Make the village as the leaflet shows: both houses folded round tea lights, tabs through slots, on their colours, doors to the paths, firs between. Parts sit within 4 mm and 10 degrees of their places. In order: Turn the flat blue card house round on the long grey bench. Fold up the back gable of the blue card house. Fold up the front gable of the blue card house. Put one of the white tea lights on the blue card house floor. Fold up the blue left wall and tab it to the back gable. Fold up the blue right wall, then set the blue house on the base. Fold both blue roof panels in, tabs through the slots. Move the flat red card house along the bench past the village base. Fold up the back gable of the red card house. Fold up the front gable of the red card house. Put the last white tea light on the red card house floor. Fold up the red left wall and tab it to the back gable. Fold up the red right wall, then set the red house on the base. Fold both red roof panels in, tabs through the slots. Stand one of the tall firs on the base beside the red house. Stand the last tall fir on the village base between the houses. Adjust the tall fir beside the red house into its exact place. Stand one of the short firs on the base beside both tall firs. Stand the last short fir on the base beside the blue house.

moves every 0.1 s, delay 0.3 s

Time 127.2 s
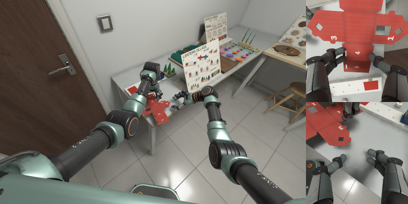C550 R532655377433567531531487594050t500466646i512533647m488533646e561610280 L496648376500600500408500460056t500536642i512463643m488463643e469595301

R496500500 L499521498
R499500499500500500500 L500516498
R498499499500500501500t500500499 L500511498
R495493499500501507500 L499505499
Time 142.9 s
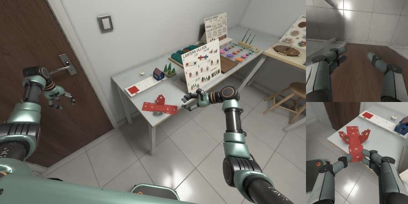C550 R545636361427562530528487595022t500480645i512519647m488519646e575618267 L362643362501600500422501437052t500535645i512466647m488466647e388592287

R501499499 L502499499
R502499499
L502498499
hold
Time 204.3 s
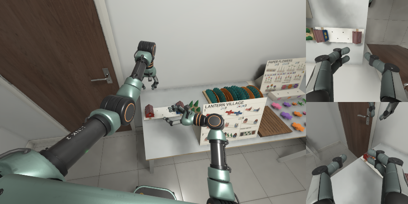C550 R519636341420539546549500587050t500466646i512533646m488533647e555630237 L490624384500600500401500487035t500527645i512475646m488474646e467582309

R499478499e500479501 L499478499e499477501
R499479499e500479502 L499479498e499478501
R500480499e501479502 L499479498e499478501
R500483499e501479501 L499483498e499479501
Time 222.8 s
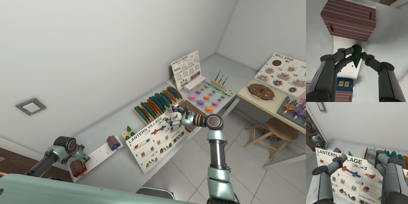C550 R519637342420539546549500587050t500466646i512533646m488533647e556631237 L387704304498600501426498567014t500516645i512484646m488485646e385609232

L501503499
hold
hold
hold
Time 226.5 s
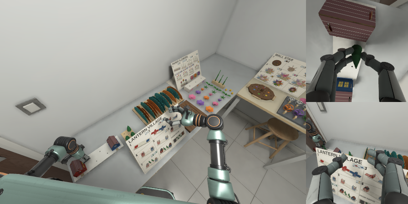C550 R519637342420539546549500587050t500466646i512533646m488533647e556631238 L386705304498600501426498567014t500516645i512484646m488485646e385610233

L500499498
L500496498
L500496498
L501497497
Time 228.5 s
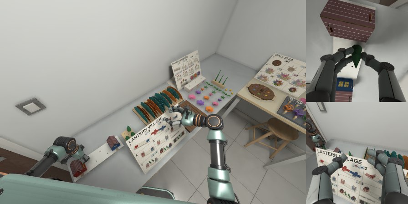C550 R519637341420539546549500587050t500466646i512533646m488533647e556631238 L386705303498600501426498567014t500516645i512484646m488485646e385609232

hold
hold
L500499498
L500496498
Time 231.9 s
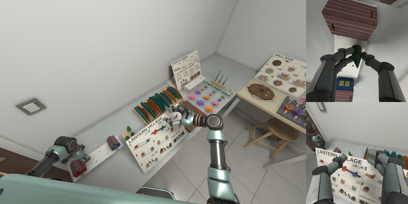C550 R519637341420539546549500587050t500466646i512533646m488533647e556631237 L387704304498600501426498567015t500517645i512485646m488486645e385610232

hold
L500502499
hold
hold
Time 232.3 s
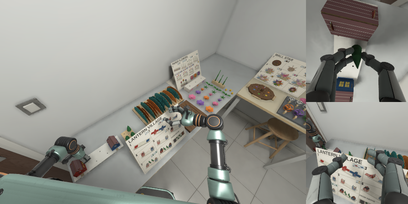C550 R519638342420539546549500587050t500466646i512533646m488533647e556631238 L387705304498600501426498567015t500517645i512485646m488486645e386610232

L500499498
L500496498
L500496500
L500497502
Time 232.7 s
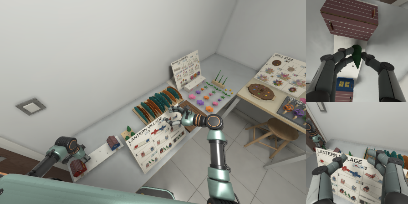C550 R519638342420539546549500587050t500466646i512533646m488533647e556631238 L387705304498600501426498567015t500517645i512485646m488486645e386610232

L500500502
L501502500
L501503499
L500503499
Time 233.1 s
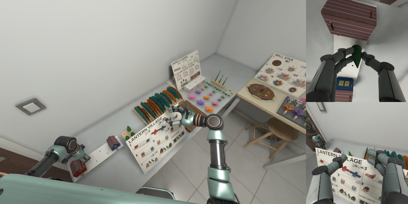C550 R519637341420539546549500587050t500466646i512533646m488533647e556631237 L387704304498600501426498567015t500517645i512485646m488486645e386610233

hold
hold
hold
L501502499
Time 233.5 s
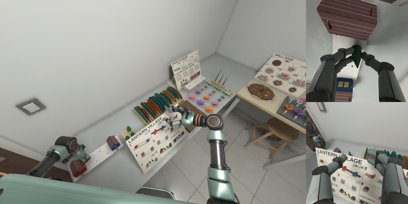C550 R519637341420539546549500587050t500466646i512533646m488533647e556631237 L387706305498600501426498567015t500517645i512485646m488486645e387611233

L501505499t500493498i500505499m500503500
L501504499t500498500i500502500m500501500
Lt500501500i500499500m500499500
Lt500503500i500498500m500498500
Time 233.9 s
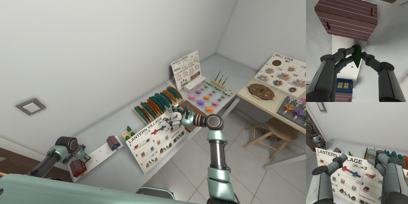C550 R519637341420539546549500587050t500466646i512533646m488533647e556631238 L387707305498600501426498567015t500517645i512485646m488486646e388612233

Lt500504499i500497499m500497499
Lt500504500i500496500m500496500
Lt500505500i500494500m500494500
Lm500494500
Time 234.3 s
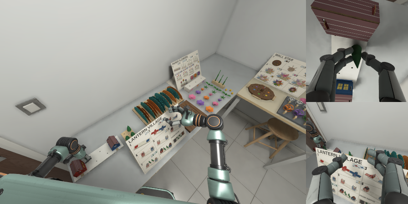C550 R519637341420539546549500587050t500466646i512533646m488533647e556631237 L387708305498600501426498567020t500520646i512483646m488484646e388612233

Lm500495501
L501499499
Li500499500
hold
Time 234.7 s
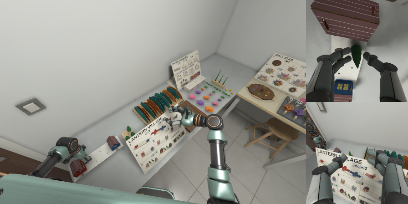C550 R519637341420539546549500587050t500466646i512533646m488533647e556631237 L387708305498600501426498567030t500524646i512477646m488478646e388612233

hold
hold
hold
R502499498
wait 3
L500486499t500502500i500498500m500498500
R501499499 L501472500
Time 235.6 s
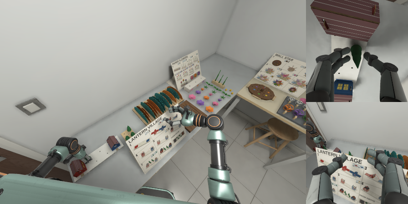C550 R519637341420539546549500587050t500466646i512533646m488533647e556631237 L387708305498600501426498567031t500525646i512476646m488476647e388612233

L505462503m500499500
L511462509
L522472521
L533483532
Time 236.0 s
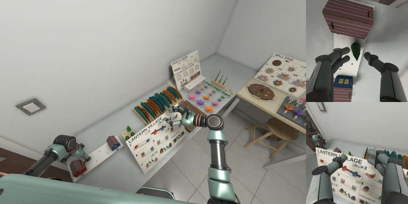C550 R520637341420539546549500587050t500466646i512533646m488533647e557631237 L388698305498600501426497567035t500526646i512475646m488475647e382606233

L539489537499500499500
L540490539
L539491538
L539493536499500500500
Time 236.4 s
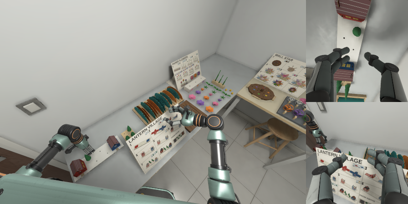C550 R520637342420539546549500587050t500466646i512533646m488533647e557631238 L399690317498600501426498567035t500526646i512474646m488475647e389614240

L540496534
L543499534
L543503531
L543505531
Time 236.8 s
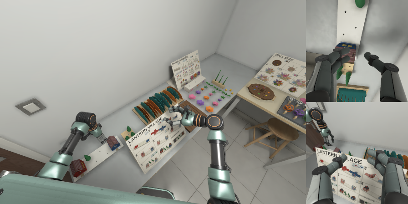C550 R519637341420539546549500587050t500466646i512533646m488533647e556631237 L416687333499600499426500567035t500526646i512474646m488475647e409624254

L543506531
L544505531t500501500m500499500
L543505530
L540505528
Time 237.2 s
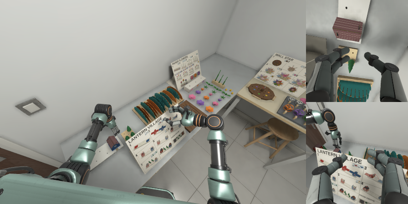C550 R519637341420539546549500587050t500466646i512533646m488533647e556631237 L433690347499600499426500567035t500526646i512474646m488475647e428626268

L526503518
hold
L500499499500500499500
hold
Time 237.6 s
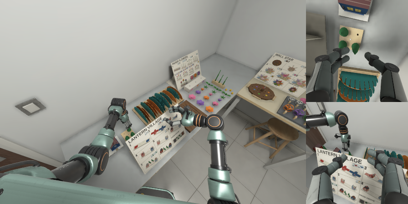C550 R519637341420539546549500587050t500466646i512533646m488533647e556631237 L449692358499600499426500567036t500527646i512474646m488474647e441621280

L499499498
hold
hold
hold
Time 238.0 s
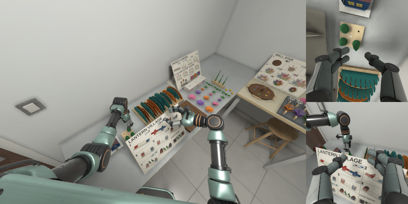C550 R519637341420539546549500587050t500466646i512533646m488533647e556631237 L449692358500600499426500567036t500527646i512474646m488474647e441621280

L500500499
hold
hold
hold
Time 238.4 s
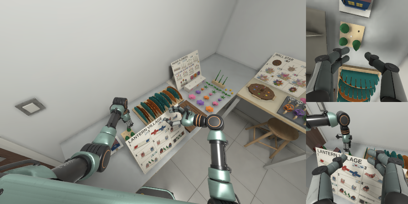C550 R519637341420539546549500587050t500466646i512533646m488533647e556631237 L449692358500600499426500567036t500527646i512474646m488474647e441621280

hold
L500511499501500500500
L500523499502500500500
L500529499
L500528499
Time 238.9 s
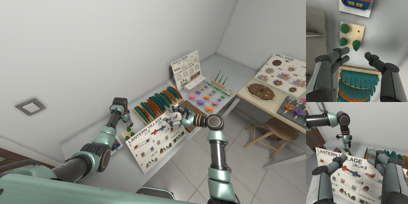C550 R519637341420539546549500587050t500466646i512533646m488533647e556631237 L449693358500600499426500567036t500527646i512474646m488474647e441621280

L500521499
L500513499
L500505499
hold
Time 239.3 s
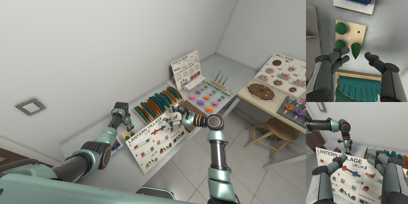C550 R519637341420539546549500587050t500466646i512533646m488533647e556631237 L449705358500600500426500567036t500527646i512474646m488474647e442619283

L500499498
Lt500495500i500504500m500505500
Li500505500m500506500
Lt500495500
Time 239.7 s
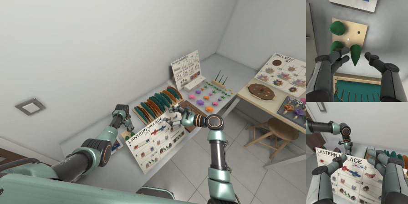C550 R519637341420539546549500587050t500466646i512533646m488533647e556631237 L449707358500600501426499567036t500527646i512474646m488474647e442619284

Lt500495500i500505500m500506500
Lt500495500i500505500m500506500
Lt500495500i500505500m500506500
Lt500495500i500505500m500506500
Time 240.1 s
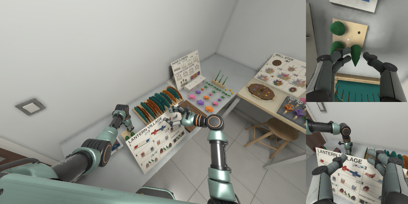C550 R519637341420539546549500587050t500466646i512533646m488533647e556631237 L449708358500600501426499567026t500522646i512479646m488479647e442619284

Lt500497500i500505500m500506500
Lt500498499i500501499m500502499
Lt500494498i500503499m500504498
Lt500491496i500505498m500505497
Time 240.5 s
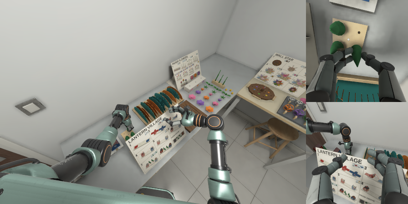C550 R519637341420539546549500587050t500466646i512533646m488533647e556631237 L449707358500600501426499567017t500518646i512483647m488485647e442619284

Lt500490496i500506498m500506497
Li500507498m500507498
hold
Lm500507498
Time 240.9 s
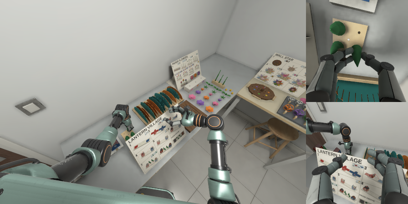C550 R519637341420539546549500587050t500466646i512533646m488533647e556631237 L449707358500600500426499567015t500517645i512484647m488485647e442619284

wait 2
L500492499
L499483499
L498471497
L495461492502500499500
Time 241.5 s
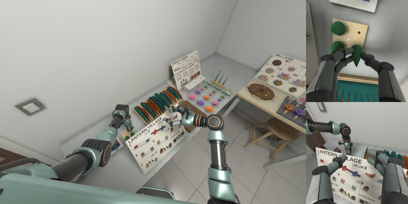C550 R519637341420539546549500587050t500466646i512533646m488533647e556631237 L449707358500600500426499567014t500516645i512484647m488486647e442619284

L489463481504499499500
L482472470506498499500
L476476463507498499500
L474475460508497499500
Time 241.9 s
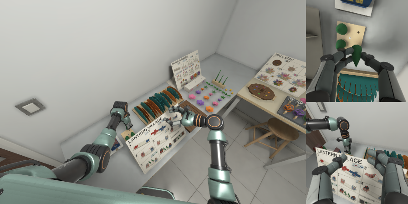C550 R519637341420539546549500587050t500466646i512533646m488533647e556631236 L448695356500600503426499567014t500516645i512484647m488486647e439624274

L473474457509497499500
L473474457509497498500
L469480460506499499500
L465490464
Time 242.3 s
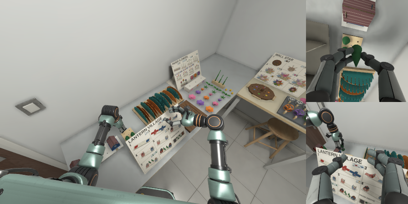C550 R519637341420539545549500587050t500466646i512533646m488533647e556631237 L438684342501599514423492563014t500516645i512484647m488486647e425630252

L461505473496501500500
L457520484491502501500
L457529492487503501500
L458531494486504502500
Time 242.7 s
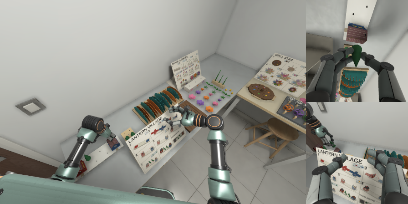C550 R519637341420539546549500587050t500466646i512533646m488533647e556631238 L425678327502598521422488562014t500516645i512484647m488486647e402622237

L469523494489503502500
L485510495
hold
hold
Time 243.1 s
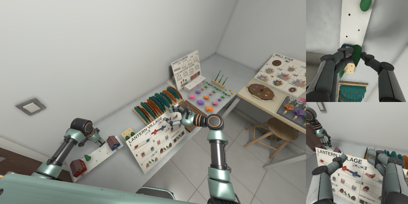C550 R520638341420539546549500587050t500466646i512533646m488533647e557631237 L407690322500600503425499566014t500516645i512484647m488486647e396619243

hold
hold
hold
L501499501
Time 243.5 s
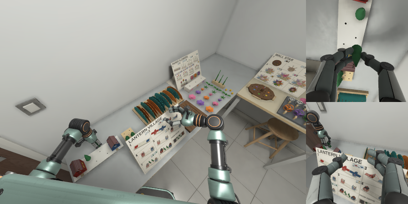C550 R519637341420539546549500587050t500466646i512533646m488533647e556631237 L405691322500600500426500567014t500516645i512484647m488486647e396619243

L502499500
hold
hold
hold
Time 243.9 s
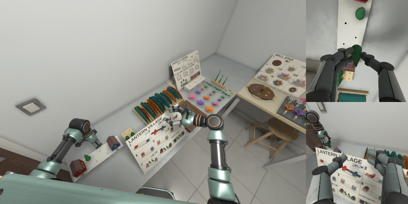C550 R519637341420539546549500587050t500466646i512533646m488533647e556631237 L405691322500600500426500567014t500516645i512484647m488486647e396619243

L496505493
L493511488
L492515486
L493516488
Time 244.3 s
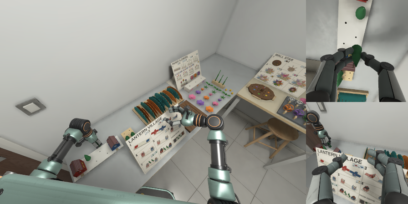C550 R519637341420539546549500587050t500466646i512533646m488533647e556631237 L405691322500600501426499567014t500516645i512484647m488486647e396619243

L496518493i500508497
L500519496
L501514499
L500508499
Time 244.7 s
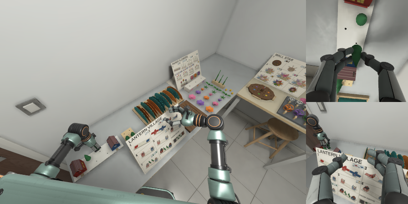C550 R520637341420539546549500587050t500466646i512533646m488533647e557631237 L402698317500600500425500567014t500516645i512484647m488486647e396619240

L501504499
L501503499
L500503499
L500502499
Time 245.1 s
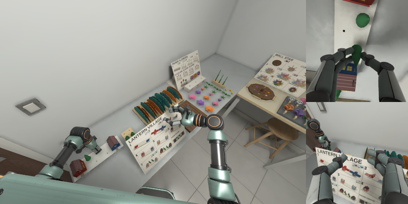C550 R519637341420539546549500587050t500466646i512533646m488533647e556631237 L402704316500600500426500567014t500516645i512484646m488486647e399620241

hold
L500502499
hold
hold
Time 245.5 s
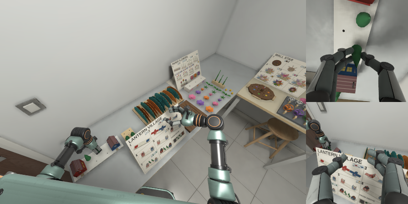C550 R519637341420539546549500587050t500466646i512533646m488533647e556631238 L402705317500600501426499567014t500516645i512484646m488486647e399621241

L499498498
L500495497
L500496498
hold
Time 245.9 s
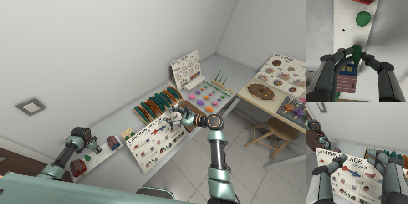C550 R519637341420539546549500587050t500466646i512533646m488533647e556631237 L402705317500600501426499567014t500516645i512485646m488486647e399621241

L500500499
L500502499t500492498
L501503499
L501503499
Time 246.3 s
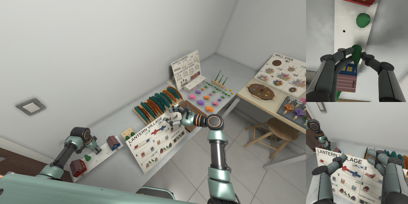C550 R520637341420539546549500587050t500466646i512533646m488533647e557631237 L402704316500600500426500567014t500516645i512484646m488486647e399620241

hold
hold
hold
L500499498
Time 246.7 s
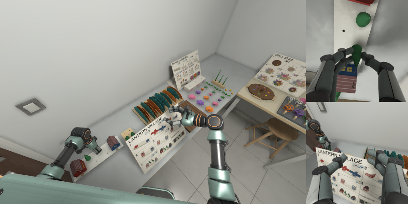C550 R519637341420539546549500587050t500466646i512533646m488533647e556631237 L402705317500600501426499567014t500516645i512485646m488486647e399621241

L500496498
L500496498
hold
L500500498
L501502499
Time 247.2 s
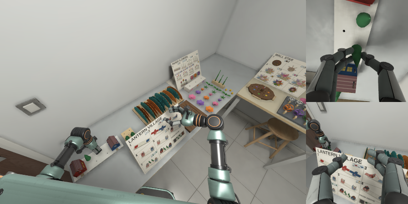C550 R520637341420539546549500587050t500466646i512533646m488533647e556631237 L402704317500600500426499567014t500517646i512485646m488486647e399620241

L501503499
L501503500
hold
hold
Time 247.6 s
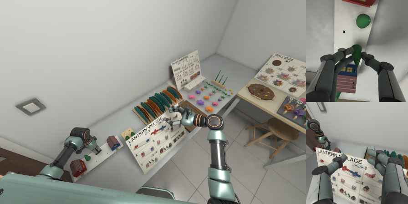C550 R519637341420539546549500587050t500466646i512533646m488533647e556631237 L402705317500600501426499567014t500517646i512485646m488486647e399621241

hold
L499499498
L499496498
L500496498
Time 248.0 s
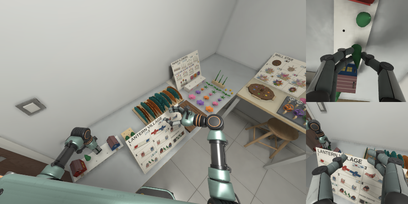C550 R519637341420539546549500587050t500466646i512533646m488533647e556631238 L402705317500600501426499567014t500517646i512485646m488486647e399621241

hold
L501500499
L500502499
L500503499
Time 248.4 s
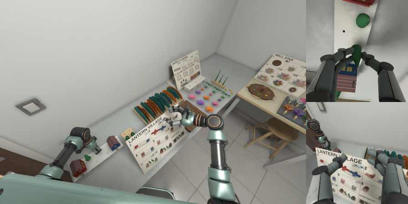C550 R520637341420539546549500587050t500466646i512533646m488533647e557631237 L402704316500600500425500567014t500517646i512485646m488486647e399620240

L500503499
hold
hold
Lt500491497i500506499
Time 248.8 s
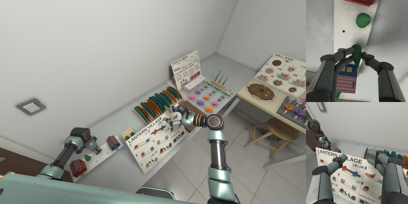C550 R519637341420539546549500587050t500466646i512533646m488533647e556631237 L401705317500600501426499567014t500517646i512485646m488486646e399621241

hold
L500502498
L500499498
L500496498
hold
L501498499
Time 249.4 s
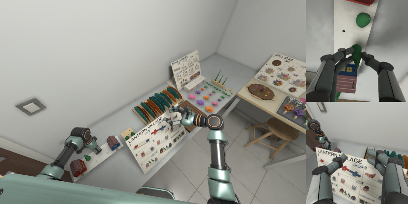C550 R519637341420539546549500587050t500466646i512533646m488533647e556631238 L402705317500600501426499567014t500517646i512485646m488486646e399620241

L502500498
L502501498
L501503499
L500503500
